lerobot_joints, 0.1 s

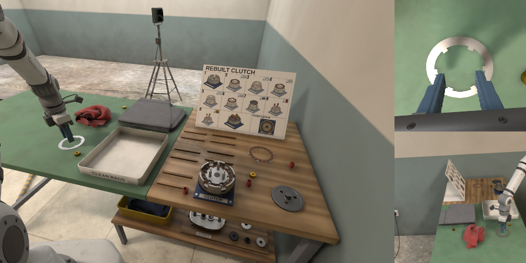R joints -23 53 84 0 43 65, 636 240 857, 1 0 -100, -67 -74 0, 39. Torso joints 535. Base. Camera -28 -242 1333, 82 -7 -57, -7 -100 3
{"j1.pos": -22.7, "j2.pos": 52.5, "j3.pos": 84.0, "j4.pos": -0.2, "j5.pos": 43.2, "j6.pos": 64.9, "grip.pos": 35, "t1.pos": 535.4, "forward.pos": 0.0, "left.pos": 0.0, "turn_left.pos": 0.0}

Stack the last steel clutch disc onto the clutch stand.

{"j1.pos": -22.7, "j2.pos": 53.3, "j3.pos": 84.0, "j4.pos": -0.2, "j5.pos": 42.5, "j6.pos": 65.0, "grip.pos": 34, "t1.pos": 535.4, "forward.pos": 0.0, "left.pos": 0.0, "turn_left.pos": 0.0}
